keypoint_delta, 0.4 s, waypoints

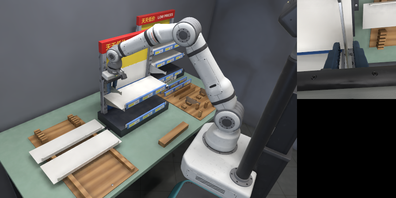R -147 685 1065, -12 99 12, -70 0 -72, 23. Base. Camera 937, 5 57 82, 100 -8 0

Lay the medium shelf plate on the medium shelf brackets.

R498474496501501501501501501 B500500500
